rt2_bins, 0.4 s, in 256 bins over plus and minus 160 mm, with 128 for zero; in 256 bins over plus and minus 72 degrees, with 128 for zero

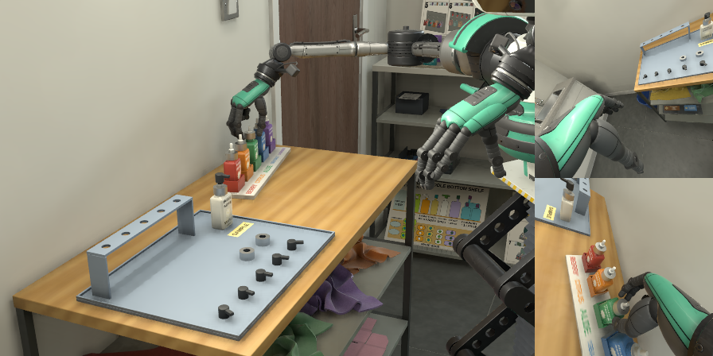R 571 -482 108, -1 -1 -100, 95 31 -1, 38, tips 15 20 125, 24 73 126, 6 73 126, -10 39 65, -21 38 58. L 370 363 274, 0 0 -100, -100 0 0, 96, tips 15 12 123, 21 -106 124, 4 -106 125, -13 -107 122, -28 -104 102. Base. Camera 797 1287 636, -14 -93 -34, -99 16 -3

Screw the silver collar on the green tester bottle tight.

0 128 127 127 128 128 192 154 128 128 128 128 128 128 128 128 128 128 128 129 128 129 129 128 128 128 128 128 128 0 128 128 128 128 128 128 128 128 128 128 128 128 128 128 128 128 128 128
